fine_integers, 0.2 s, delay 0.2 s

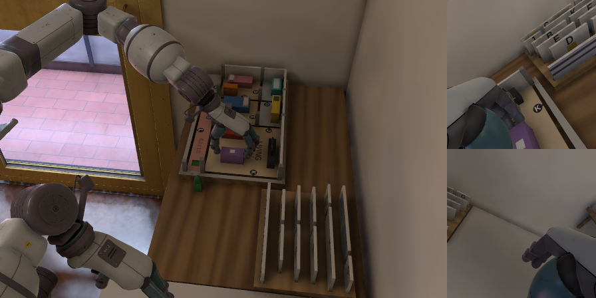R 651 -74 250, 0 -1 -100, 100 -5 0, 119, tips 21 -14 152, 30 130 154, 6 130 155. L 643 549 49, -1 1 -100, -98 -20 1, 73, tips 22 -10 153, 30 -104 154, 6 -103 155. Base. Camera 947 -425 1042, -23 68 -70, 95 33 0
65141,-7399,24964,22736,21576,-20,11900,2129,-1355,15192,2994,12959,15360,574,13027,15451,64268,54875,4884,24339,-19844,-243,7301,2201,-1009,15345,2956,-10358,15448,592,-10343,15454,0,0,0

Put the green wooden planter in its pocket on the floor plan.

65125,-7422,24978,22735,21576,-14,11900,2125,-1353,15192,2996,12954,15362,572,13023,15453,61959,50085,9274,23901,-19415,915,6510,2108,-1090,15343,3052,-10230,15449,595,-9002,15463,-11,10,-2
